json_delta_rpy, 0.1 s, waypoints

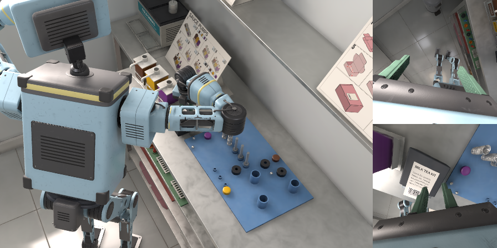R 340 -356 143, 3 -3 -100, -18 -98 2, 31. L 357 243 408, 0 0 -100, 0 -100 0, 110. Base. Camera -948 -633 1578, 64 14 -76, 22 -97 1

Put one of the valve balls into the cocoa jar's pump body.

{"right": {"position": {"x": -45.6, "y": -32.1, "z": -40.0}, "rotation": {"roll": 1.6, "pitch": 1.6, "yaw": 10.7}}, "left": {"position": {"x": 0.6, "y": 0.8, "z": 0.7}, "rotation": {"roll": 0.0, "pitch": 0.1, "yaw": 0.0}}, "base": {"forward": -0.1, "left": -0.1, "turn_left": 0.0}}
